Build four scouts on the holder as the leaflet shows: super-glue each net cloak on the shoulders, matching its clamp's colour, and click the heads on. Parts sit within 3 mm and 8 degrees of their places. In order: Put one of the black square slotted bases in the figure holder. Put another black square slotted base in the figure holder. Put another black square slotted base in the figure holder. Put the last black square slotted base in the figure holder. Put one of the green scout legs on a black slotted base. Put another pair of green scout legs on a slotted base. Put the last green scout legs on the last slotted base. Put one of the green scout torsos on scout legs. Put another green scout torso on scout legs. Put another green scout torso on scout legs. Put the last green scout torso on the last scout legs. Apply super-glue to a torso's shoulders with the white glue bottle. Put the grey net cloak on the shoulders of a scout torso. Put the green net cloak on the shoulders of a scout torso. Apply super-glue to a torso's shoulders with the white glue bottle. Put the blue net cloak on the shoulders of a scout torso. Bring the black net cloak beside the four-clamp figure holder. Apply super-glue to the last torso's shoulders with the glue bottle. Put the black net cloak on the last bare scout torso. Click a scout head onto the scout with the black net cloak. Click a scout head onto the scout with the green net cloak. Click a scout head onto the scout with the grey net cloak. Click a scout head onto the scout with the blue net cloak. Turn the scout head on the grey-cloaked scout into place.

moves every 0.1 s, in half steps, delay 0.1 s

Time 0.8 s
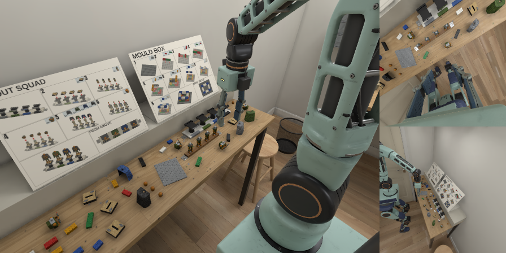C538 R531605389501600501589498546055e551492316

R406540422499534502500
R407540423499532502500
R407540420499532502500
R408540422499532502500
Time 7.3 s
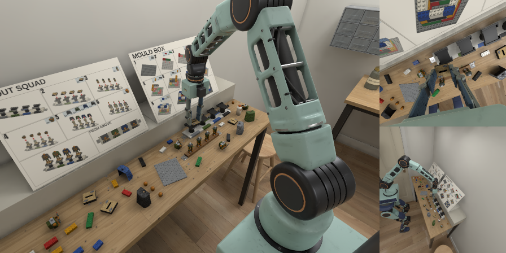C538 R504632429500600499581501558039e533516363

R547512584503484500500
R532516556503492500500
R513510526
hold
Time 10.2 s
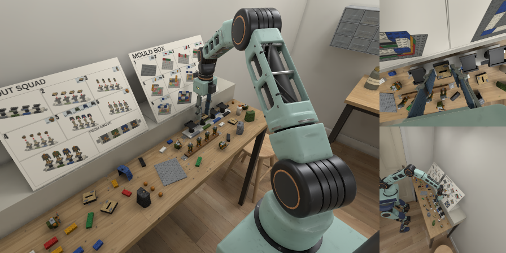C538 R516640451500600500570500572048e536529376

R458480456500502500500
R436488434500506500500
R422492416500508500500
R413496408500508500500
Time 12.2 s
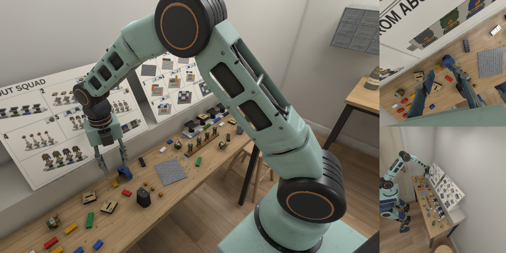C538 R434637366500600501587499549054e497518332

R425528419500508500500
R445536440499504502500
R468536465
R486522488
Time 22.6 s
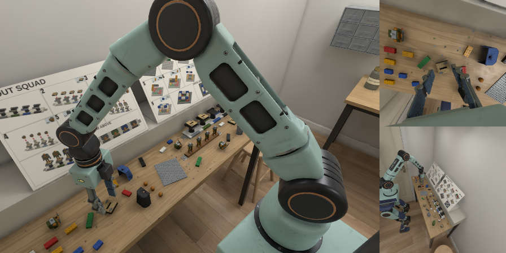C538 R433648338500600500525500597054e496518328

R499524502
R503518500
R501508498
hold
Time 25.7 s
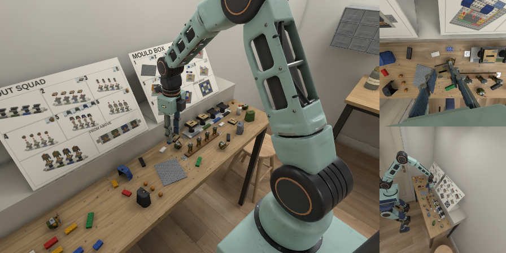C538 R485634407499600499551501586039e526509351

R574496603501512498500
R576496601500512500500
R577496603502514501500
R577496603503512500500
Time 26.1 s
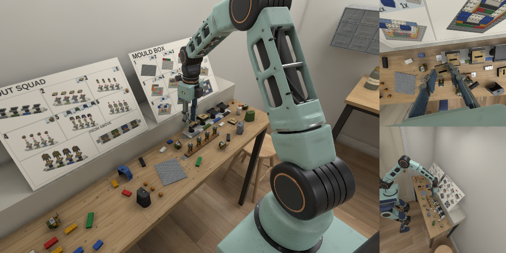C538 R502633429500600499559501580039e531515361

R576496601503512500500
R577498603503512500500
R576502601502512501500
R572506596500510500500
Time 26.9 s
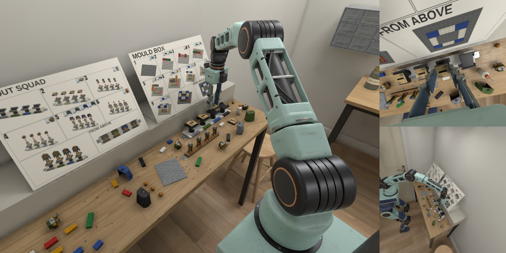C538 R529635465500600499570501572039e542537383

R500500500
hold
R500502500
R501510498
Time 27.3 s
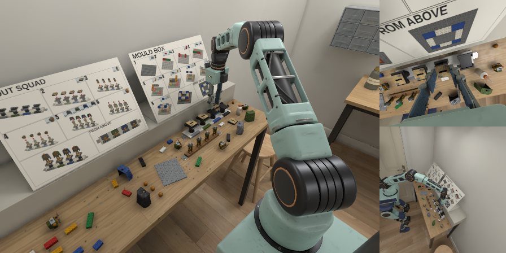C538 R530635466500600500570500572039e543538383

R500520497
R501522498
R500516500
R500512500
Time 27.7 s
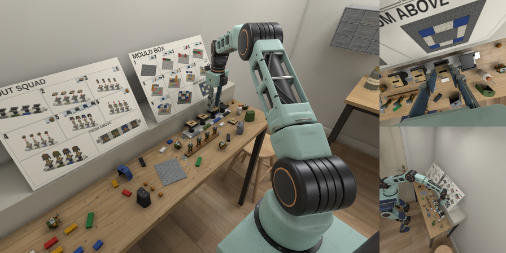C538 R530638465500600500570500572039e543539384

R500512500
R500510500
R500508500
hold
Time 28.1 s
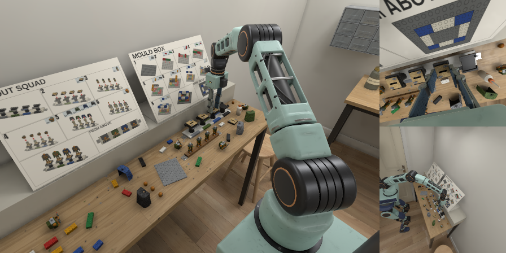C538 R530641465500600500570500572039e542540384

hold
R500502500500498500510
R500502500500498500508
hold
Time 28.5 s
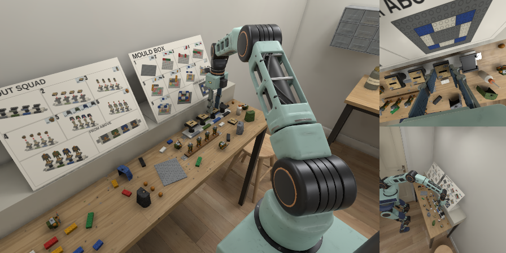C538 R530641465500600500569500572045e542540384

hold
hold
hold
R500486500
R503474500500504500506
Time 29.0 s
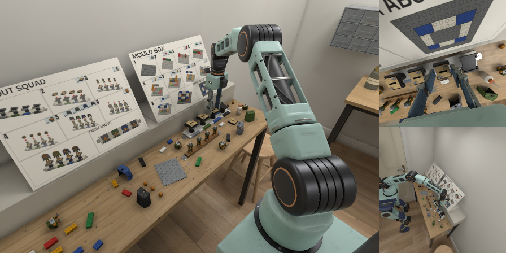C538 R530641465500600500569500572048e542540384

R515474496500522500500
R532480493500542500500
R544488489499558502500
R550496488497568500500
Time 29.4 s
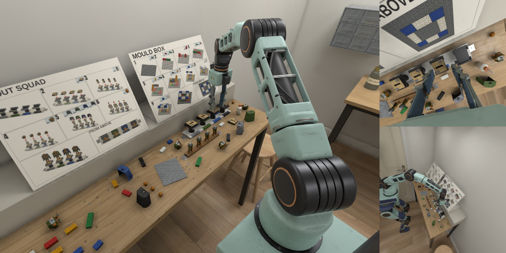C538 R534636464500600500583500556054e543536382

R552504488498572499500
R550506488498570499500
R550508488500570500500
R548514490500572500500
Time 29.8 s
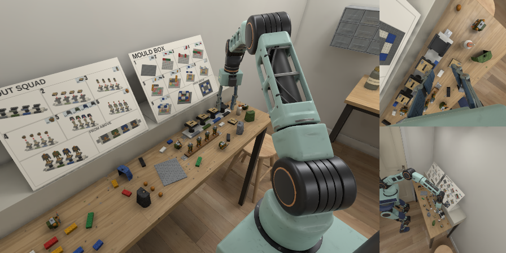C538 R546636461500600500600500505054e545533381

R544526489498572499500
R536534491498568499500
R522536496500554500500
R512534496500538500500
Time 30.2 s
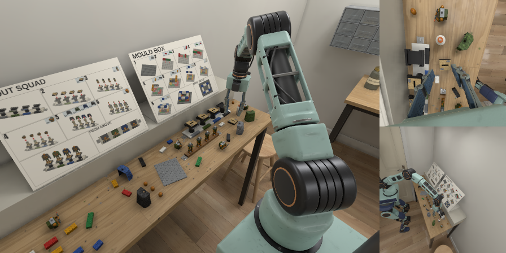C538 R554642459500600500589500455054e546533381

R504520498500518500500
hold
hold
hold
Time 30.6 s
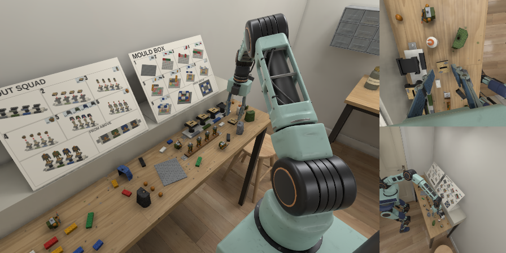C538 R555646459499600500583501444054e545535382

hold
R502514501498506499500
R503528500498512499500
R503532500500510500500
R501526498
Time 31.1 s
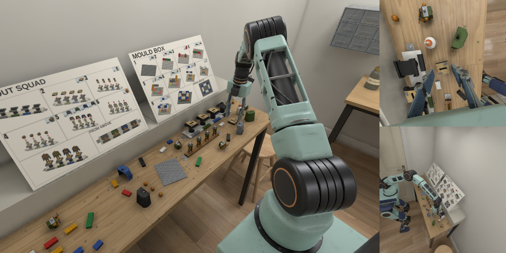C538 R556649459500600499580500440054e545537383

R500516500
R500508500
hold
hold
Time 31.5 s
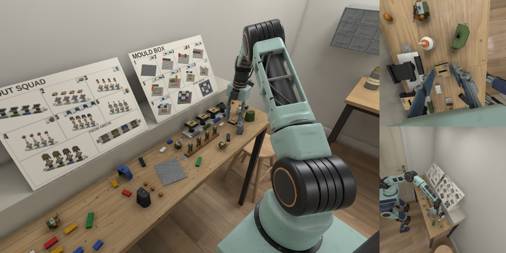C538 R556652459500600500579500439054e545538384

R499500502500500500477
hold
R500500500
hold
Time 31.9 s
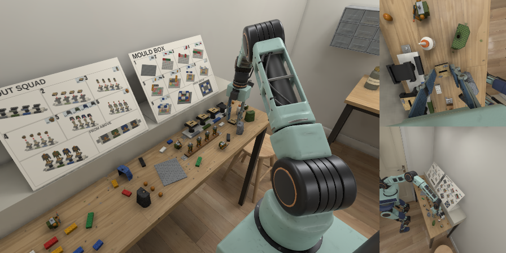C538 R556653459500600500579500439046e545538384

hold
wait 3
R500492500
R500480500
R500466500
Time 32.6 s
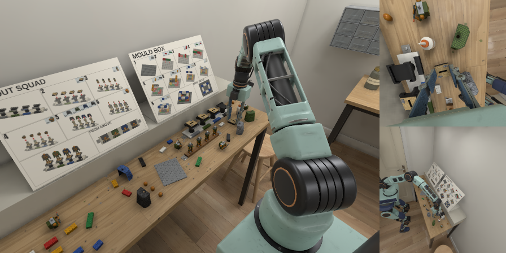C538 R556652459500600500579500439039e545538384

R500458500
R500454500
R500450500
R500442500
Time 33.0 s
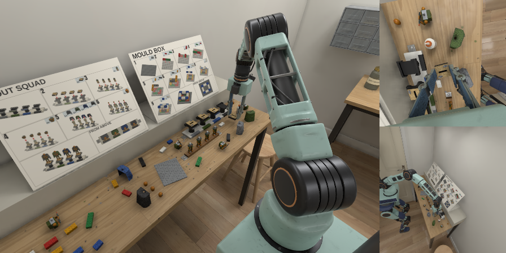C538 R556644459500600500579500439039e545534381

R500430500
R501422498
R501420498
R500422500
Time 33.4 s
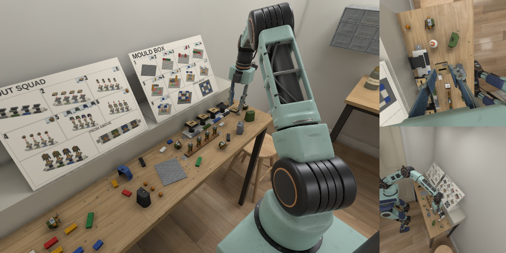C538 R556629459500600500579500439040e545528377

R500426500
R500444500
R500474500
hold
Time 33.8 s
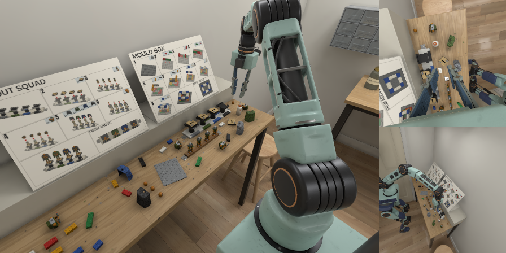C538 R556613459500600500579500439031e546523374

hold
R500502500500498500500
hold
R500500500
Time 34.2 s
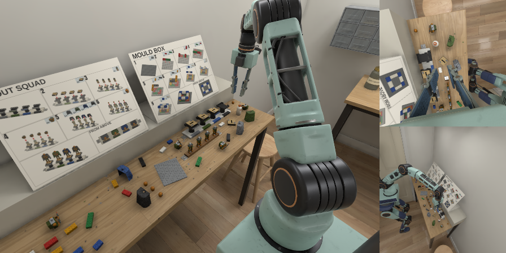C538 R556613459500600500579500439031e546524374

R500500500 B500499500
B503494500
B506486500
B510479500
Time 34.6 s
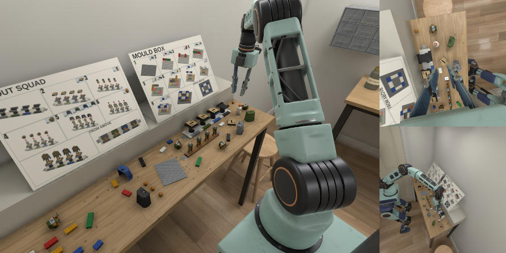C538 R556613460500600500580500440031e546524375

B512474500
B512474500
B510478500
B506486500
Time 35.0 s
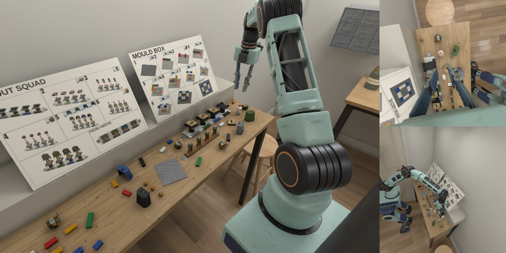C538 R562613471500600500580500440031e551524385

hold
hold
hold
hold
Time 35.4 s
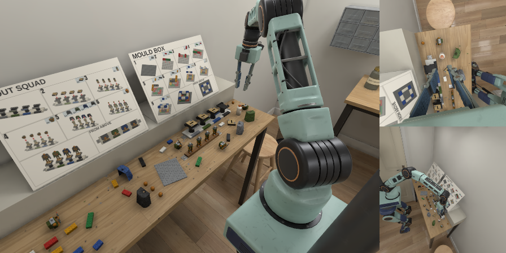C538 R563613473500600500580500440031e553524388

hold
hold
R497510493500488500523
R494522488500472500500
R491530484500452500500
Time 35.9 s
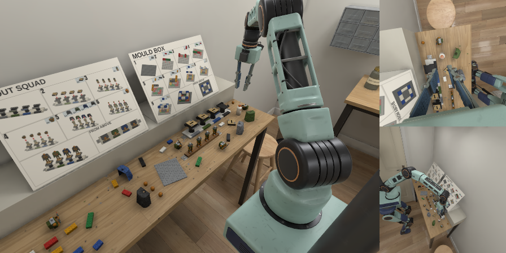C538 R562614473500600500582500442032e553523388

R491532482502436501500
R490534479502428501500
R489534480503426500500
R488534482501428498500
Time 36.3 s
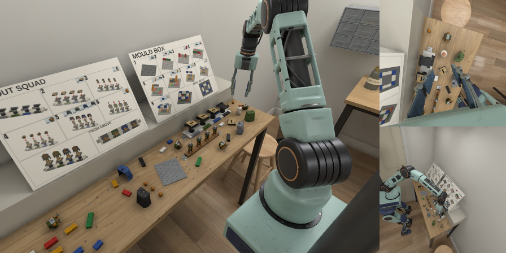C538 R560621469499600500598501483054e554521386

R491534482500428500500
R491534482500428500500
R492534480500428500500
R489534480502430501500
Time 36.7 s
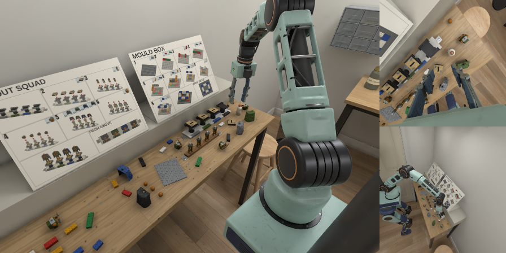C538 R558629465500600500593500537054e557520386

R491534482502430501500
R491532482500428500500
R491534484500428500500
R491536484500428500500
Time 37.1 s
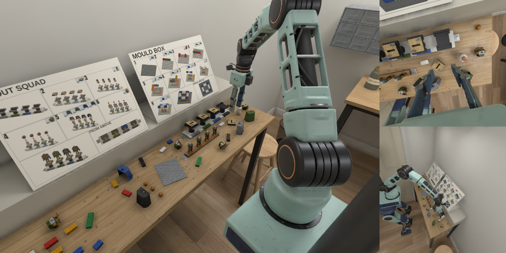C538 R556636460500600500560500580054e560520386

R491536484502430501500
R493532485502448501500
R495528489500464500500
R496516495500482500500
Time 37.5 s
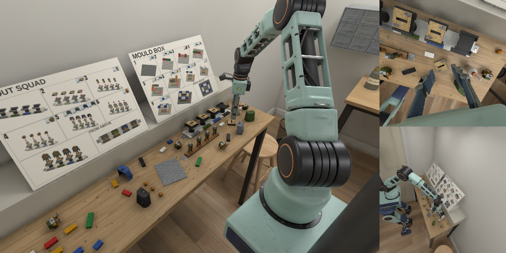C538 R554643457500600500518500598054e563521387

hold
hold
R500500500
R500504500
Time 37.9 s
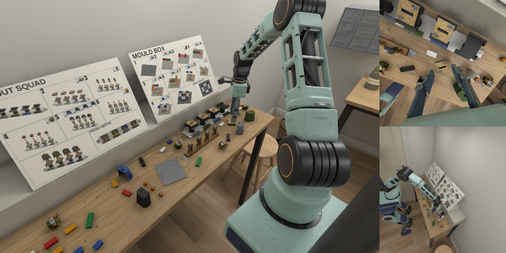C538 R554646456500600500506500600054e564522388

R498514499
R497526498
R498530499
R500526500
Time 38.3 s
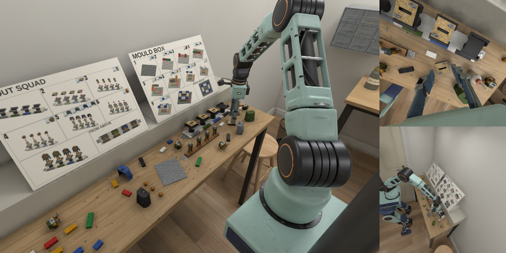C538 R553649456500600500507500600054e564523389

R499516502
R498508499
hold
R500500500
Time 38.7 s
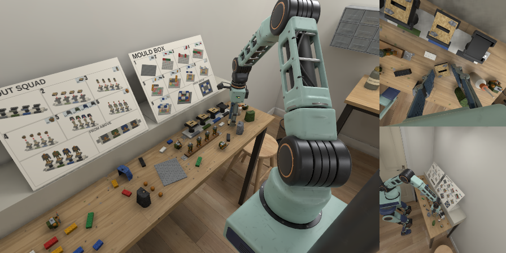C538 R553653456500600500507500600054e563525390

hold
R500500500500500500477
hold
hold
hold
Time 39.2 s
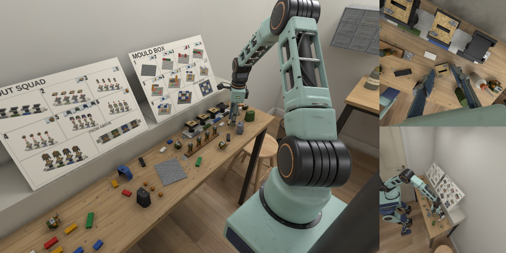C538 R553653456500600500507500600048e563525390

hold
hold
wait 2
R500492500
R500480500500502500500
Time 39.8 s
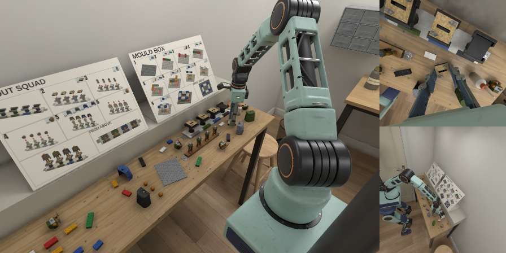C538 R553653456500600500507500600039e563525390

R498462503500512500500
R496446509500526500500
R486432534500544500500
R476428559498560499500
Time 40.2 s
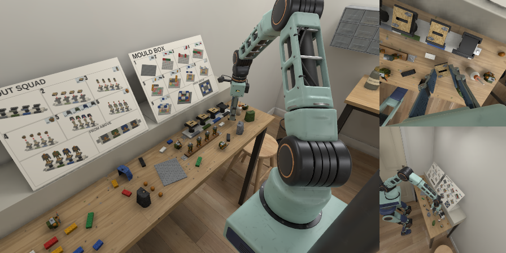C538 R553643458500600500521500598039e563522387

R466446581497566500500
R462470590500564500500
R469498573500546500500
R478512548502528501500
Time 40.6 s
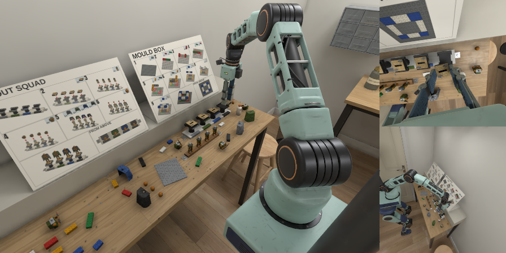C538 R546633475500600500563500578039e555529393

R490512525502514501500
hold
hold
hold
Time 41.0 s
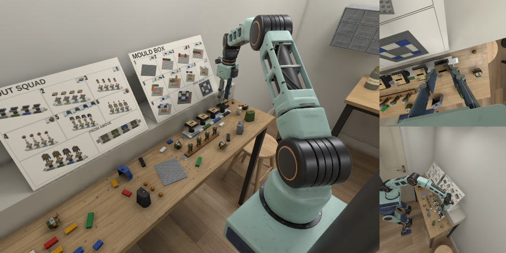C538 R544635480500600500569500572039e553536397

R503510500
R504520498
R503522500
R500518500
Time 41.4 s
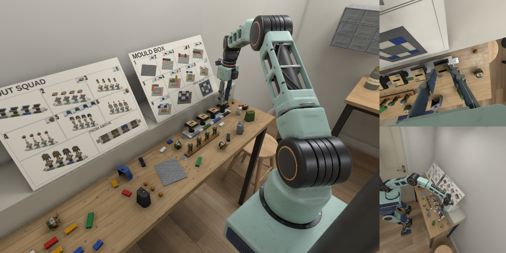C538 R544638479500600500569500572039e553537397

R500514500
R500512500
R500510500
R500508500
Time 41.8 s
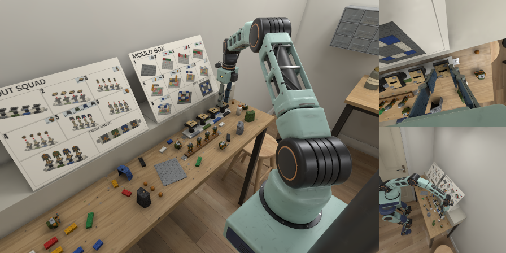C538 R544641479500600500569500572039e553538398

hold
hold
R500506500500500500510
R500506500500500500508
hold
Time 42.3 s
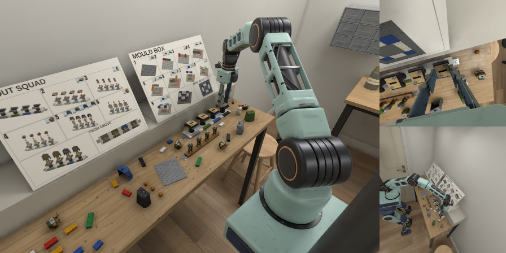C538 R544641479500600500569500572039e553538398

hold
hold
hold
hold
R500486500
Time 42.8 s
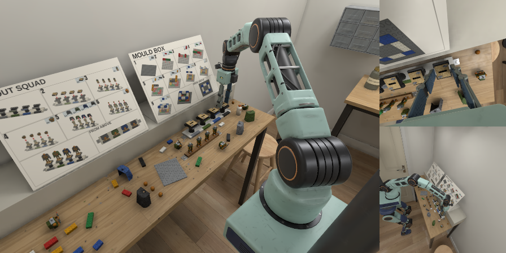C538 R544641479500600500569500572048e553538398

R499474494500500500488
R491470474
R479476449
R466478420
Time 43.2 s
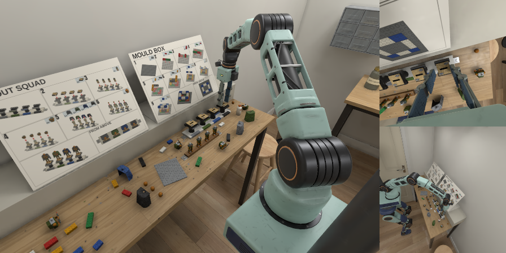C538 R543637477500600500569500572042e553534396

R459482398498500499500
R456484389
R452488386
R454490388
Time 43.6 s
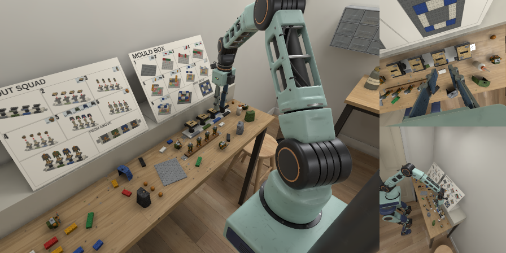C538 R535633457500600501569499572036e549518382

R454492388
R456494389
R458500395
R467508421
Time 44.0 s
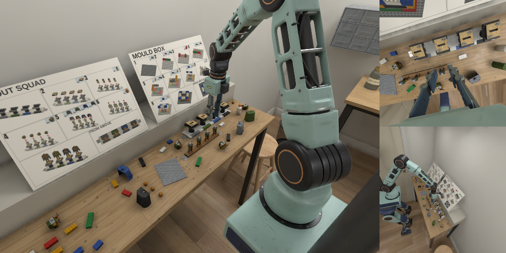C538 R525631433500600501569499572036e547506367

R478512448
R489510473
hold
R500500500498500499500
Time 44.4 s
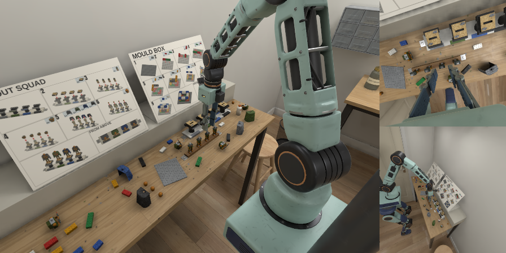C538 R520633420500600501569500572036e545503361

hold
hold
R499516502
R496532502
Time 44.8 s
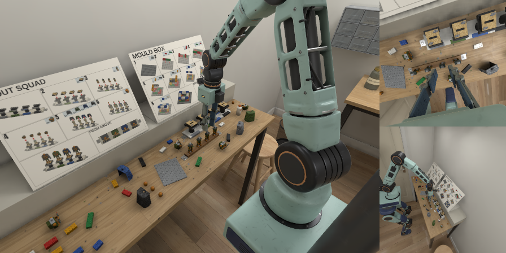C538 R520633420500600500569500572036e545503361

R496542502
R499542502
R500536500
R500524500
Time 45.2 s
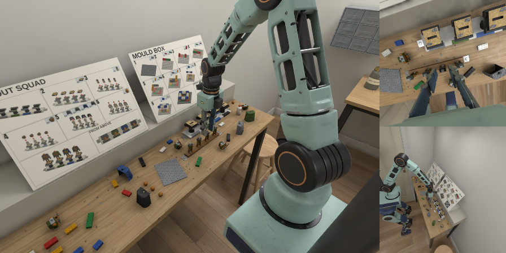C538 R519641420500600500569500572036e543507366

R500514500
R500508500
hold
hold
